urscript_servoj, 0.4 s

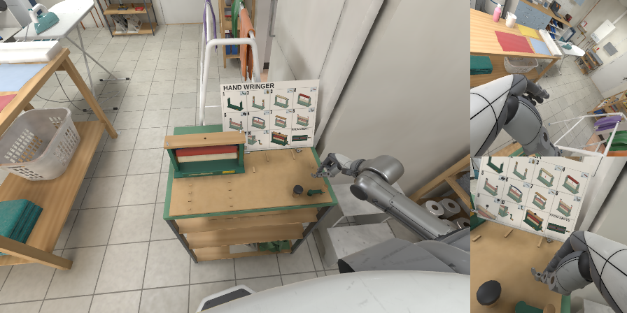R joints -21 50 -5 116 36 -43 46, 448 -463 85, 11 35 -93, 95 -30 0, 0, tips 19 50 132, 17 62 137, 7 49 68, -11 46 60. L joints 65 82 -22 119 -108 80 -41, 590 237 644, 61 -69 -39, -58 -72 37, 104, tips 9 10 133, 25 -112 135, 6 -113 135, -11 -113 131. Torso joints 883. Base. Head -17 52. Camera 125 -23 755, 59 -18 -79, -29 -96 0
servoj([-0.3632, 0.8793, -0.0900, 2.0305, 0.6332, -0.7418, 0.7991]) # right
rq_move(255) # right
set_thumb([0.019, 0.050, 0.132]) # right
set_index([0.017, 0.062, 0.137]) # right
set_middle([0.007, 0.049, 0.068]) # right
set_ring([-0.011, 0.046, 0.060]) # right
servoj([1.1269, 1.4247, -0.3862, 2.0852, -1.8813, 1.3889, -0.7102]) # left
rq_move(0) # left
set_thumb([0.009, 0.010, 0.133]) # left
set_index([0.025, -0.112, 0.135]) # left
set_middle([0.006, -0.113, 0.135]) # left
set_ring([-0.011, -0.113, 0.131]) # left
set_torso([0.883])
set_base([0.000, 0.000, 0.0000])
set_head([-0.2991, 0.9021])

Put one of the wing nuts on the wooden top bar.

servoj([-0.2789, 0.7504, -0.1890, 2.2183, 0.4141, -0.9811, 0.9433]) # right
rq_move(254) # right
set_thumb([0.023, 0.084, 0.110]) # right
set_index([0.030, 0.008, 0.099]) # right
set_middle([0.007, 0.048, 0.068]) # right
servoj([1.1285, 1.4242, -0.3863, 2.0843, -1.8806, 1.3899, -0.7108]) # left
